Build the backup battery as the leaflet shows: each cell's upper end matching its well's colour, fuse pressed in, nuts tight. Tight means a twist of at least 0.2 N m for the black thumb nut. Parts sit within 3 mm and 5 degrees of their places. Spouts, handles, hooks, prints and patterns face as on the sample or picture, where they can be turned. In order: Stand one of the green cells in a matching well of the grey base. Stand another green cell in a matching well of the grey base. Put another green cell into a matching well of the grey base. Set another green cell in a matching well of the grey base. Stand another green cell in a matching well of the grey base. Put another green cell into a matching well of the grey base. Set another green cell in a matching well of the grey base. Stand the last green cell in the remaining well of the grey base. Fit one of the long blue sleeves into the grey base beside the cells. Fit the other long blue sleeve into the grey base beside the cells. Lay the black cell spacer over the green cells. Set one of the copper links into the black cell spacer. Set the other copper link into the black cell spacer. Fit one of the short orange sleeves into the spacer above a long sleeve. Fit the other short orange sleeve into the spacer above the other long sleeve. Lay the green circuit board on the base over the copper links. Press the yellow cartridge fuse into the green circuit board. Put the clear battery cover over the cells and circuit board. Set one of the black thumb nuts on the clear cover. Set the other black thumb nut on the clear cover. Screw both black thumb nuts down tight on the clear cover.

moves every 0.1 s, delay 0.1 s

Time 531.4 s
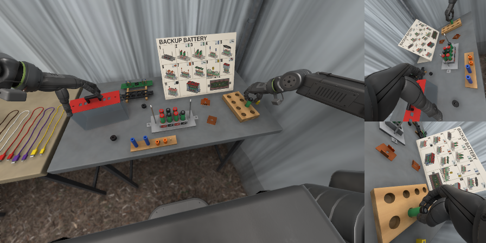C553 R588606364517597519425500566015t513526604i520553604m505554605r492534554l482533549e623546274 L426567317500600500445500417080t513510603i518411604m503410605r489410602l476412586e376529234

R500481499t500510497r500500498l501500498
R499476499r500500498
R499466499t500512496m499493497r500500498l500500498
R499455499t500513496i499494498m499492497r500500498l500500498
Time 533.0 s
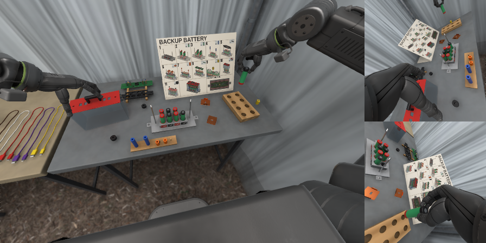C553 R561563359518597519425501566014t513526604i520551605m506553605r492535547l482535543e619534281 L427567317500600500445500417080t513510603i518411604m503410605r489410602l476412586e376529234

R433500486t501516495
R433500487
R433500487e465478530
R434499487e461476529
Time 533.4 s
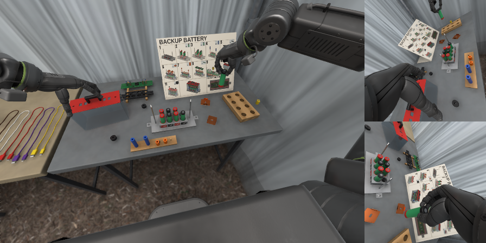C553 R539563355518597519425501566013t513526604i520551604m505553605r492536547l482535543e610527290 L427567317500600500445500417080t513510603i518411604m503410605r489410602l476412586e376529234

R434499486
R434500486
R439510487
R448525489e459496524
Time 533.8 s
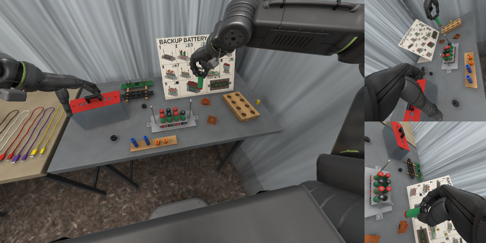C553 R516563351518597519425501566013t513526604i520551604m505553605r492536547l482535543e597519300 L427567317500600500445500417080t513510603i518411604m503410605r489410602l476412586e377529233

R464541492e469507521
R480551495e481515517
R493551497e490520513
R499542498
